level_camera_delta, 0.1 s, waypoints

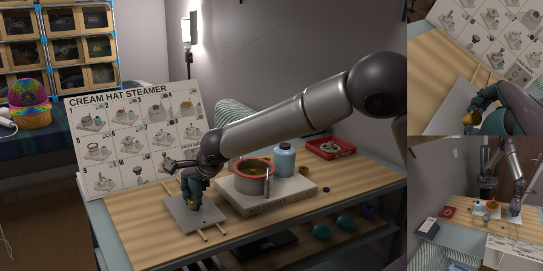R -38 548 817, 1 100 0, -43 0 90, 18, tips 15 31 124, 24 64 125, 7 63 125, -9 40 62, -21 39 56. Base. Camera 586, -1 40 92, 100 2 0

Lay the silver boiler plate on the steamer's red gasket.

R499491500500499500485t501509497i499495498m500497498r499500497l500500498 B501500500
